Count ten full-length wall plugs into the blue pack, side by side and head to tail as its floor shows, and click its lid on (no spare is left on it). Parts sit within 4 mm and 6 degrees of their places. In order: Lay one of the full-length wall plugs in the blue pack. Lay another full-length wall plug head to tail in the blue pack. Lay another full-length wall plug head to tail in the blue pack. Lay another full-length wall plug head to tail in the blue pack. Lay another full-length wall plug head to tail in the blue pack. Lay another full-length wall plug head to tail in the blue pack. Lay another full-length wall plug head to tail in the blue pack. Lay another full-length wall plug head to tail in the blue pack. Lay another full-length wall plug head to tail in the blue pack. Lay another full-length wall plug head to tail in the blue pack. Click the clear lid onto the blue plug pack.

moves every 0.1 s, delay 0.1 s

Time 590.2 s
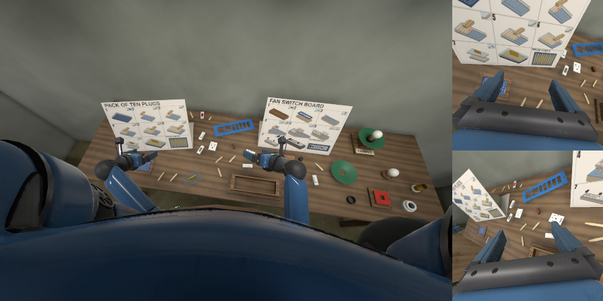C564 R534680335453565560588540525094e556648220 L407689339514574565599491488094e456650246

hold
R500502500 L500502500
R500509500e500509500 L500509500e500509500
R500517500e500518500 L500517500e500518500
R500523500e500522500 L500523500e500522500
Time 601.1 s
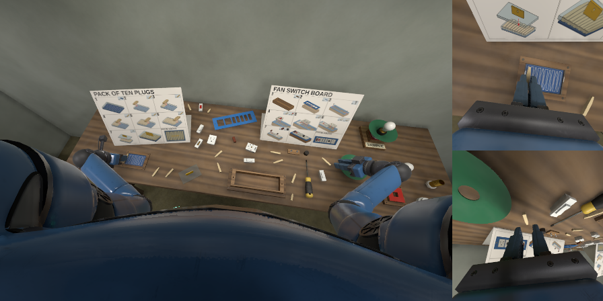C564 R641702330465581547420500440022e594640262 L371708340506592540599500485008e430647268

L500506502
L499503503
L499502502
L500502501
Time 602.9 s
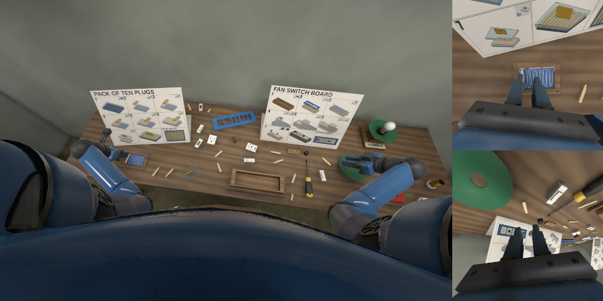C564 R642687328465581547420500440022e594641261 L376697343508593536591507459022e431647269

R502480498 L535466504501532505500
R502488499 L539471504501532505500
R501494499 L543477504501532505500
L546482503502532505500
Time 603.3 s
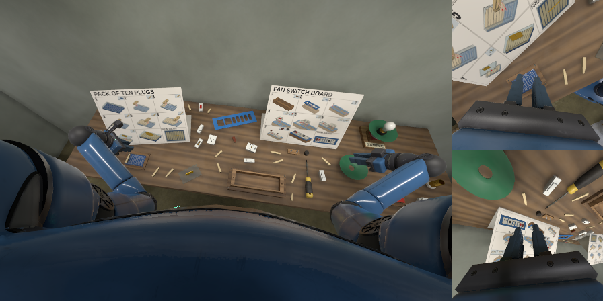C564 R644677327465581547420500440022e595640261 L391682344515594531560516422022e434647269

R500500500 L548486503503532504500
L548489503503532504500
L549491503503532504500
L549493503504531503500
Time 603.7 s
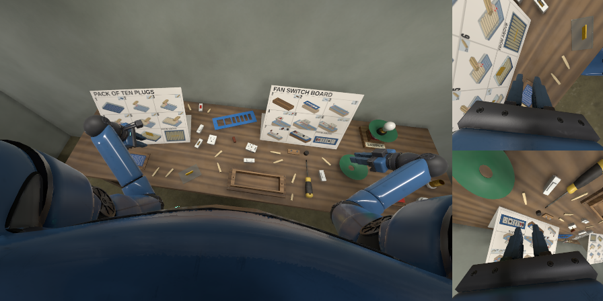C564 R644677327465581547420500440022e595640261 L411675346521594525515522404022e439648268

L549495503505531502500
L549496502505532502500
L549496502505532502500
L549497502506531501500
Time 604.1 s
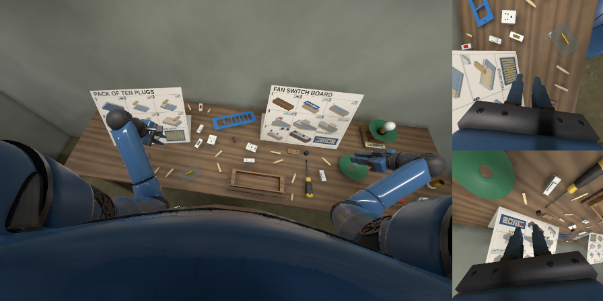C564 R644677327465581547420500440022e595640261 L433673347527594520468528410022e444649267

L549498502506531500500
L549499503507531500500
L549499503508531500500
L549499502508531500500
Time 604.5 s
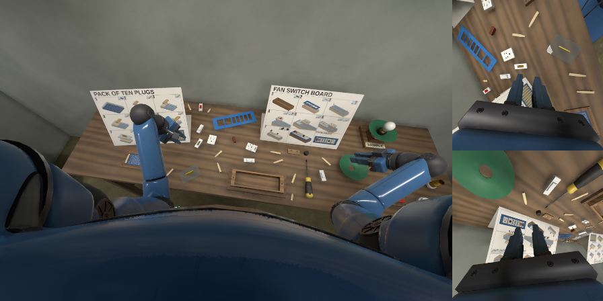C564 R644677327465581547420500440022e595640261 L452672348533593514433534433022e448649268

L549500502508530500500
L549500502508530499500
L549501502509530498500
L549501503510530497500
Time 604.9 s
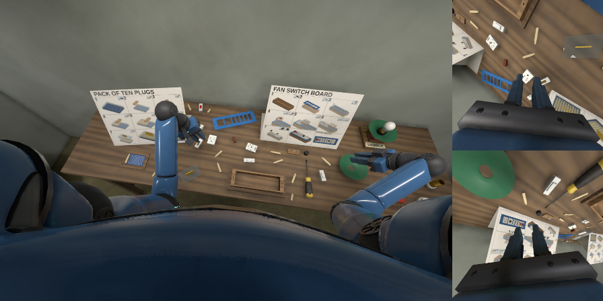C564 R644677327465581547420500440022e595640261 L477672349538592508410539482022e451649270

L549501503510530497500
L549501502510530497500
L549501502511530497500
L548502502511529497500
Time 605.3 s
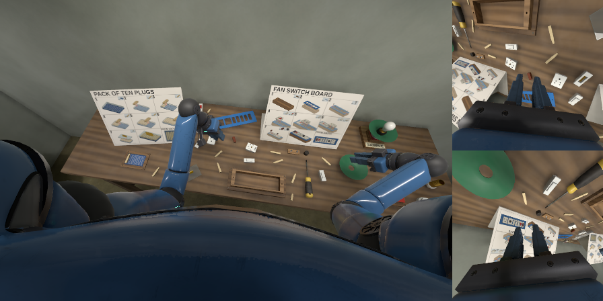C564 R644677327465581547420500440022e595640261 L499673350544590503414541530022e456647275

L548502503512529496500
L549502502512529495500
L549502502512529495500
L548503502513528494500
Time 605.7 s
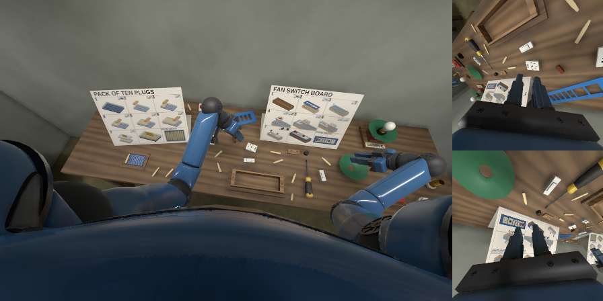C564 R644677327465581547420500440022e595640261 L521674350549587497440536571022e463645281

L548503503514528494500
L548503503514528494500
L548503503514528493500
L547503502514526493500
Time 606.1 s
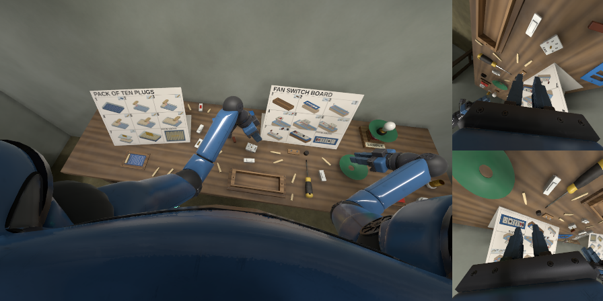C564 R644677327465581547420500440022e595640261 L543675351554584492480522595022e472640288

L540502502512522494500
L531502502510518495500
L521501502507512496500
L512500501504507497500
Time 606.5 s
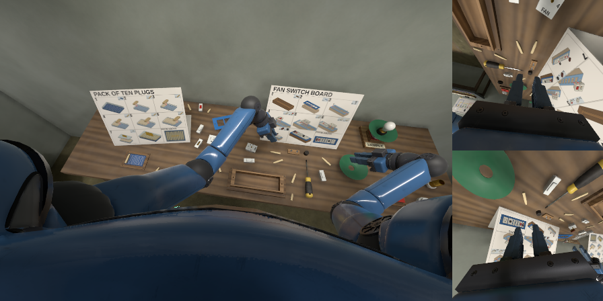C564 R644677327465581547420500440022e595640261 L559677352557581487513506599022e481634294

hold
L500500500
L500500500
hold
R500500500 L500500500
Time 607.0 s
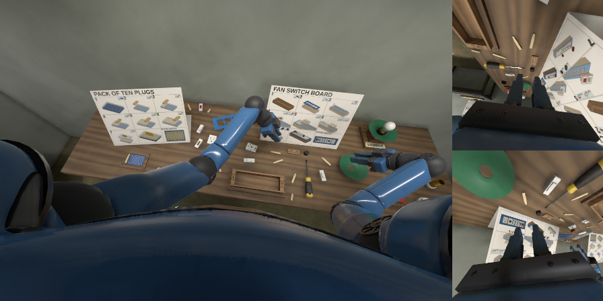C564 R644677327465581547420500440022e595640261 L564677352559580486522501598022e483632296

R500504500e500505500 L500504500e500505499
R500512500e500513500 L499512500e500513499
R500520500e500519500 L499520500e500520499
R500524500e499522499 L500524500e500521499
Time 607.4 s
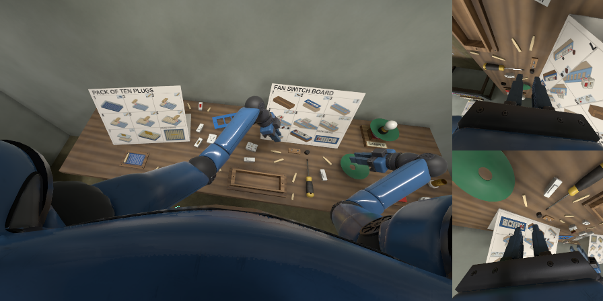C564 R644677328465581547420500440022e595639261 L564677352558580486522500598022e483631296

R500525500e499521499 L500526500e500521499
R500523500e499520499 L500522500e500520500
R500520499e500520500 L500519500e500520500
R500518499e500521500 L500518500e500520500
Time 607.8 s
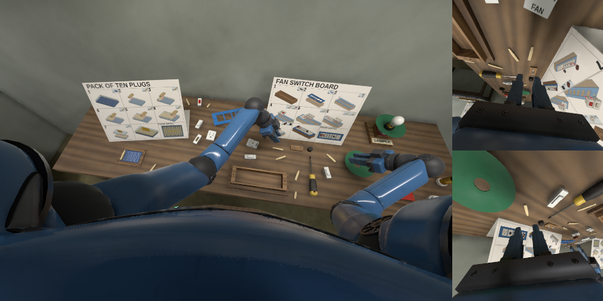C564 R644679327465581547420500440022e595639261 L564679352559580486522501598022e482631296

R500515500e500521500 L500515500e500521500
R500508500e500515500 L500508500e500515499
hold
R500499500
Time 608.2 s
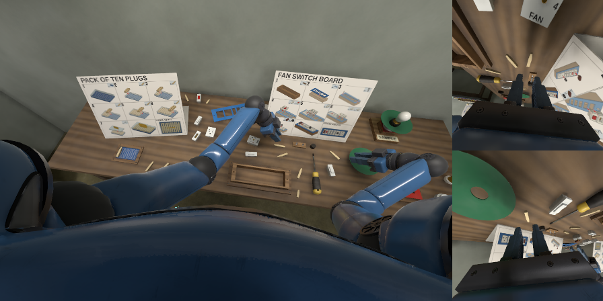C564 R644677327465581547420500440022e595640261 L564676352559580487522500598022e482632296

hold
hold
R497507504 L505507499
R494514509 L510514498501500500500
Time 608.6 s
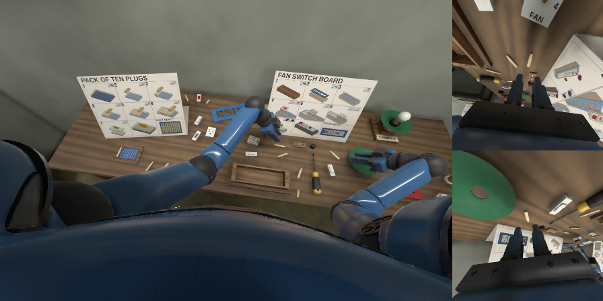C564 R644677328465581547420500440022e595640261 L564677352559580487522500598022e483632296

R491518511 L513518497
R490520512 L515520497
R490522513 L517522496
R490523514 L517523496
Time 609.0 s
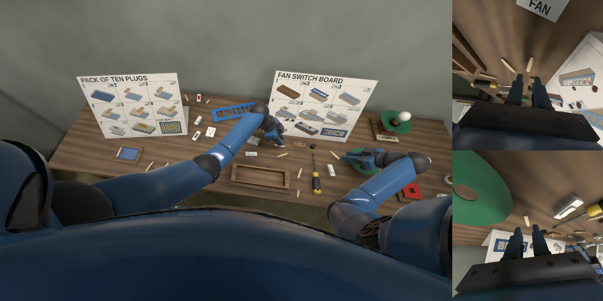C564 R640684332464581547420500440022e593640262 L570684351558580487522500598022e486631296

R492518511 L513517497
R495511507 L508511498
R497506503 L504506499
R498503501 L502503499
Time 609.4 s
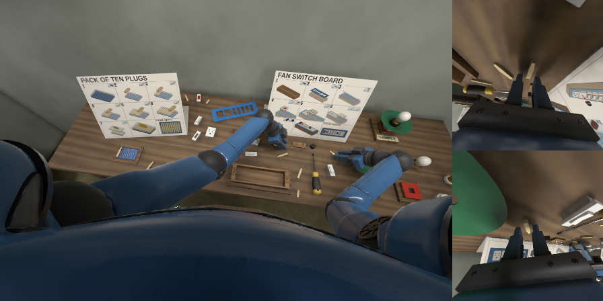C564 R637693337464581547420500440022e592640264 L576693350558580487522500598022e490627298

hold
hold
R500499500500501500485 L500500500500500500485
L500500500
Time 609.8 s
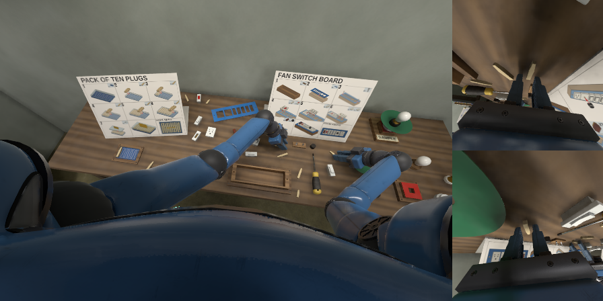C564 R636693337465581547420500440022e592640264 L576693350559580487522500598022e491626299

hold
hold
hold
hold
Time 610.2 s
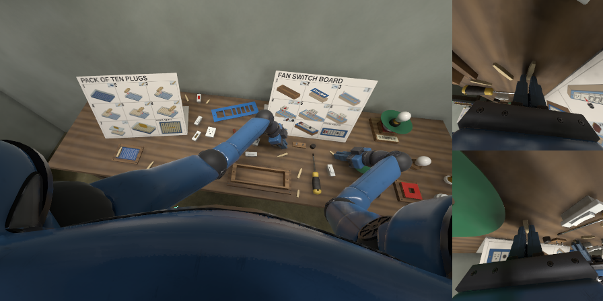C564 R636693337465581547420500440008e591641264 L576693350558580487522500598008e491626299

R500500500
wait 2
R496487500500503500500 L498489501500498500500
R490475501500507500500 L494479501500496500500
R476471503500513500500 L483474502500491500500
R462473505500519500500 L471474503500486500500
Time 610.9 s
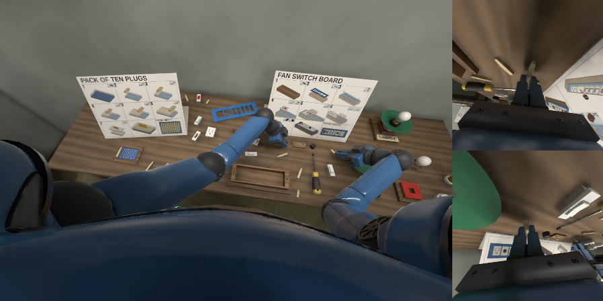C564 R634688337468581549417500445008e588642262 L575689350559580489519500598008e488629296

R454478505500522500500 L462479503500483500500
R452484505500523500500 L459485503500483499500
R452488505501522500500 L457490504500483499500
R452490505501522501500 L457492504500483500500
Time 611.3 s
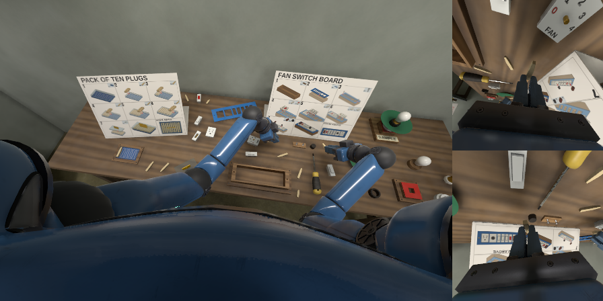C564 R617678340485581556404501473008e570649252 L560679352560580503495499600008e477640286

R452492505500522501500 L457494504500483500500
R452493504500522500500 L456495504500483500500
R452493504501521500500 L455496504500483500500
R453494504501521501500 L455497504500483500500
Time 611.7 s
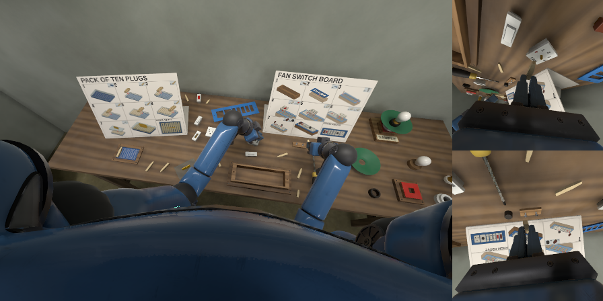C564 R595674342505581558400501507008e557651240 L540676353557580519469499595008e465646276

R454496503500521501500 L456499505499483500500
R453498503500521501500 L456500505500483501500
R452499503500521501500 L455501504500483501500
R453500503500521501500 L456502504500483500500
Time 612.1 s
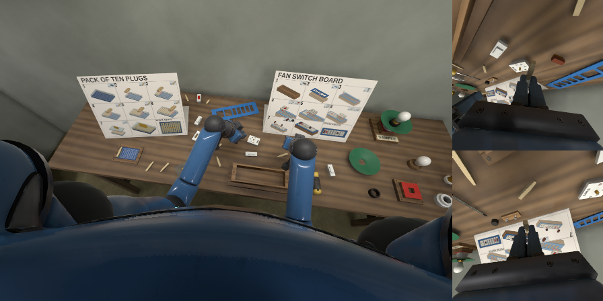C564 R574672343523581554408501538008e557650236 L521675355551580533446500584008e457649266

R459502503500519500500 L462504503500486500500
R467504502500515500500 L471505502500489500500
R478504501500510501500 L481505502500492500500
R488503500500506501500 L489504501500495501500
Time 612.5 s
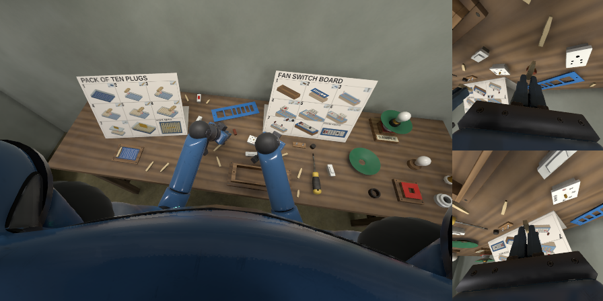C564 R556673344538581546422501563008e556650245 L504677356543580543429500570008e453650258

R495502500 L495502500
hold
hold
hold
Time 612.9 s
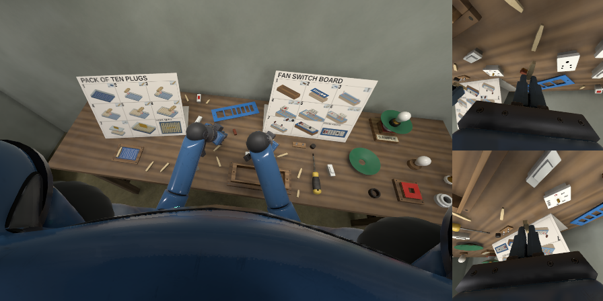C564 R552674344540581544426500567008e555650247 L501678357540580545426500567008e452650257

B500501501
B501505507
B503512519
B505521533
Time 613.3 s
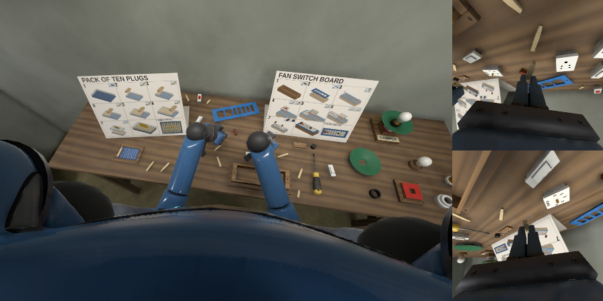C564 R552674345539581544425500567008e555650247 L500678357540580545426499567008e452650257

L497501501500500499500 B507530545
B508538555
B509543563
B509546569
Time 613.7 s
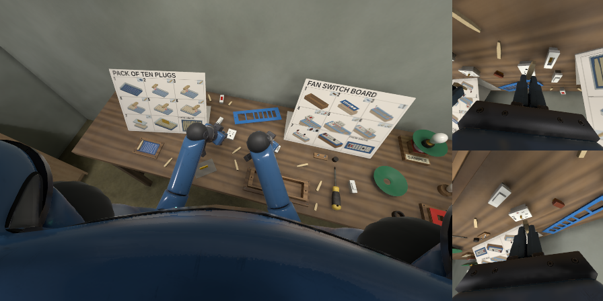C564 R552674344539581544425500567008e554650247 L500678357540580545426499567008e451650257

B509548572
B509548573
B509546571
B509543566
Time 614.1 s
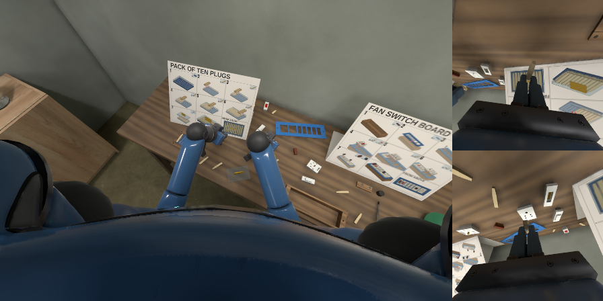C564 R553674344539581544425500567008e555650247 L501678357540580545426500567008e452650257

B508539558
B507532548
B505524537
B504516525
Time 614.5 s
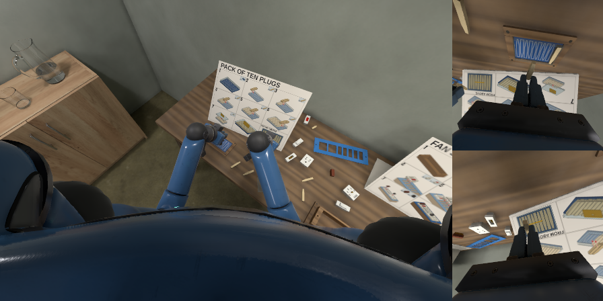C564 R553674344540581543426501567008e556650246 L501678357541580545426500567008e453650256

B502507512
hold
hold
hold
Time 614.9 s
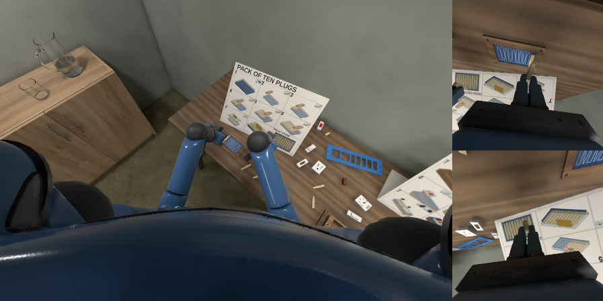C564 R553674344540581544426501567008e556650247 L501678357541580545426500567008e453650257

hold
hold
hold
hold
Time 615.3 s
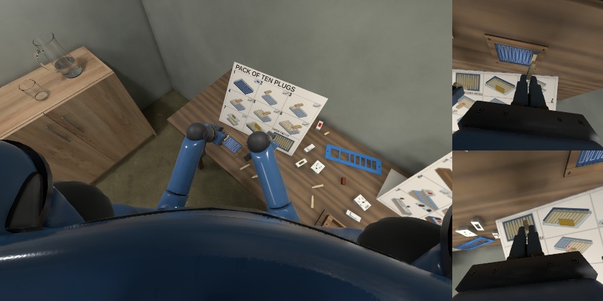C564 R553674344539581544425500567008e555650247 L501678357540580545426500567008e452650257

hold
L507505504503500497500
L512511509506500494500
L514514511508500493500
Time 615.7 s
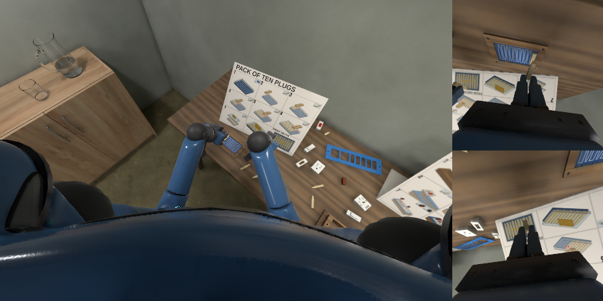C564 R553674345539581544425500567008e555650247 L502679358542578546426500567008e452650257

L513515512509500493500
L511514511507500493500
L508512508505500495500
L504510503503500498500
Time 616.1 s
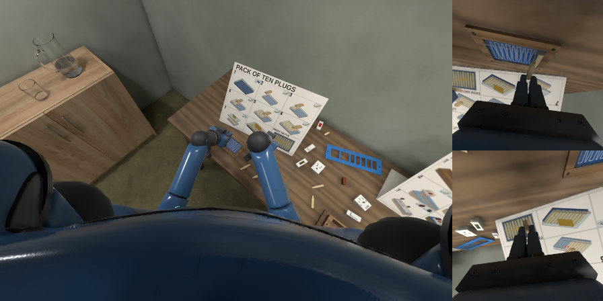C564 R553674344539581544425500567008e555650247 L508685363549568554426500567008e452650256

L500509499
L497506498
L496503498
L498503499
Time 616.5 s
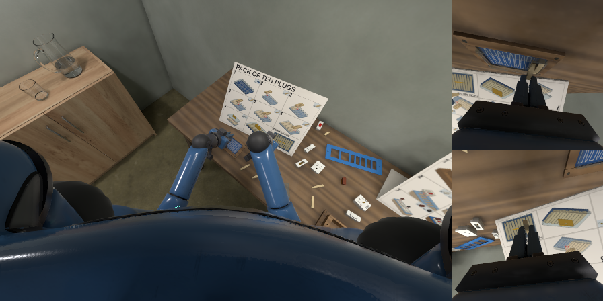C564 R553674344539581544425500567008e555650247 L508689363551566556426500567008e452650255

hold
L501501500
L501501500500500500506
hold
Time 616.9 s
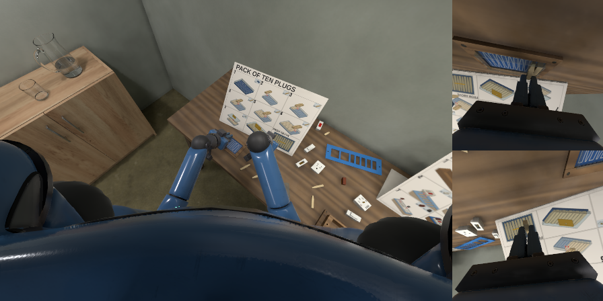C564 R553674344539581544425500567008e555650247 L508690363550566556426500567008e451650255

hold
hold
hold
hold
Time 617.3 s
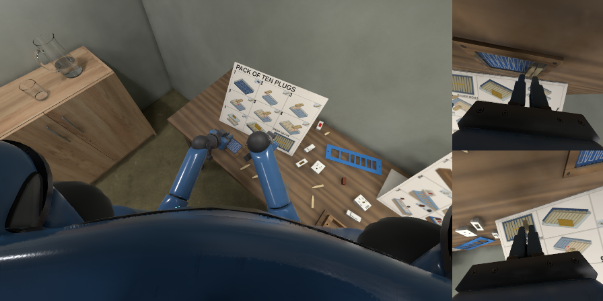C564 R553674344539581544425500567008e555650247 L508690363550566556426500567014e451650255

R490500501 L497489500
R479500503 L493478501500500500508
R471500505 L485469504
R465501506 L477463506
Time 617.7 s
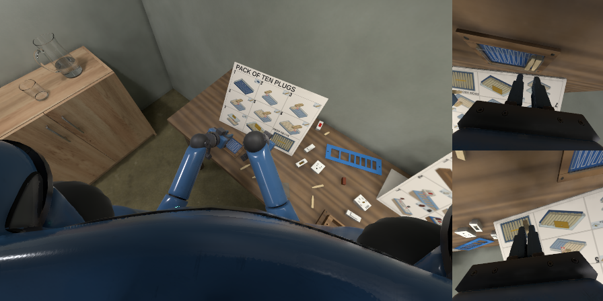C564 R548674345540581544425500567008e554650249 L506686363550566556426500567022e451650255

R462501506 L471462507
R462502506 L469464508
R463503506 L468464508
R463503506 L468465508
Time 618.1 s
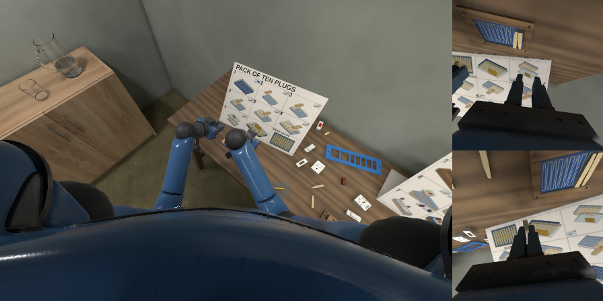C564 R532675348540581544426501567008e548649256 L494669366551566556426500567022e451650257

R463504506 L468466508
R463505506 L468465508
R463507506500500501500 L467465508
R465509505 L468467508
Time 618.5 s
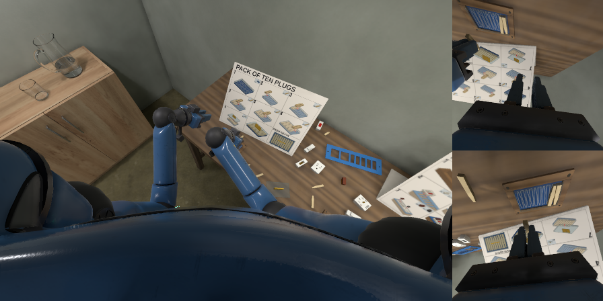C564 R518676350540581544426501567008e540646263 L482656369551566556426500567022e450650264

R471511504 L472471507
R478511504 L478477505
R487509502 L486485503
R493506501 L492491502
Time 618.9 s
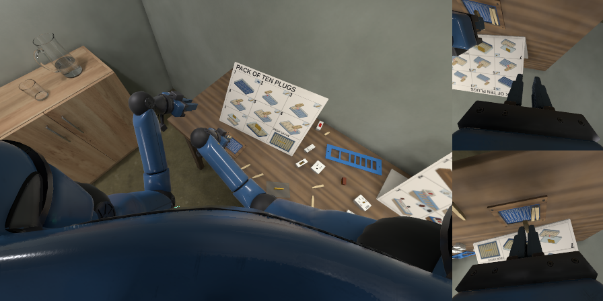C564 R503681353540581544426500567008e533643268 L468641372551566556426500567022e447648274

hold
L500498500
hold
hold
